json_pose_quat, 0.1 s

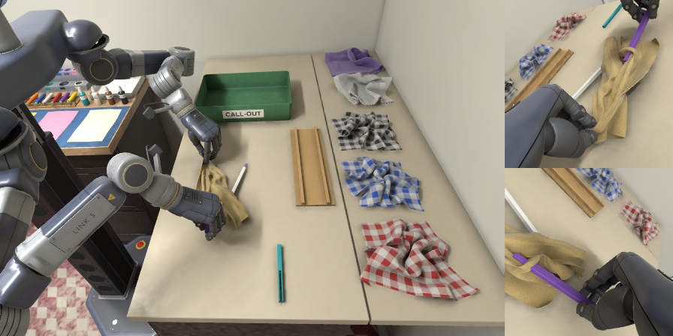R 440 -215 47, -4 -1 -100, 98 18 -4, 5, tips 16 36 125, 21 57 126, 3 56 126, -13 48 121, -27 50 109. L 400 34 34, 2 -12 -99, -86 50 -7, 0, tips 14 -44 123, 22 -52 126, 2 -49 127, -12 -47 121, -28 -49 109. Base. Camera 602 -637 641, -7 71 -70, 100 4 -7
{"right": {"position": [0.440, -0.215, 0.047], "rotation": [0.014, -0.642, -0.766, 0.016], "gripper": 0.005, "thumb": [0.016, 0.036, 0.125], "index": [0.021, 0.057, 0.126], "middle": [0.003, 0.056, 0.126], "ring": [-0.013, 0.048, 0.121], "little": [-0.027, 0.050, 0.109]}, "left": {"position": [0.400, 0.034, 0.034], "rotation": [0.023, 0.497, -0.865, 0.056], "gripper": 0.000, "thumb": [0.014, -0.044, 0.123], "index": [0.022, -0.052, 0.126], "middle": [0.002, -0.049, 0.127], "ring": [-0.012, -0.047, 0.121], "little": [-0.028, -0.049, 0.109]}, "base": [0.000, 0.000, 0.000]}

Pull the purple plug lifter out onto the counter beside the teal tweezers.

{"right": {"position": [0.440, -0.217, 0.047], "rotation": [0.014, -0.643, -0.766, 0.016], "gripper": 0.000, "thumb": [0.018, 0.064, 0.113], "index": [0.020, 0.040, 0.120], "middle": [0.004, 0.047, 0.121], "little": [-0.028, 0.051, 0.109]}, "left": {"position": [0.401, 0.035, 0.034], "thumb": [0.020, -0.078, 0.103], "index": [0.019, -0.028, 0.114], "middle": [0.006, -0.035, 0.119], "ring": [-0.012, -0.048, 0.122]}}
